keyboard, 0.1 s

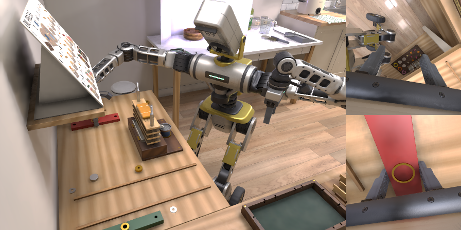R -374 723 1012, 0 100 0, 38 0 -93, 56. L 370 517 770, 0 100 0, -54 0 -84, 67. Base. Camera 1539, 1 56 83, 100 -2 0

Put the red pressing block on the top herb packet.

R> d12 r8 w3 q4 x10
